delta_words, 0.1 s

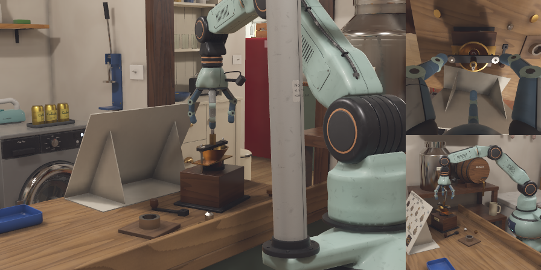R 26 220 1553, 1 100 1, -87 1 -49, 106, tips 0 -61 146, 53 31 146, -52 30 147. Base. Camera 457, 0 17 99, 100 1 0

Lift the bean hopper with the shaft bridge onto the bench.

R down 22 tipaway 0 open 1t500500501i500500500m500500500 B500500500
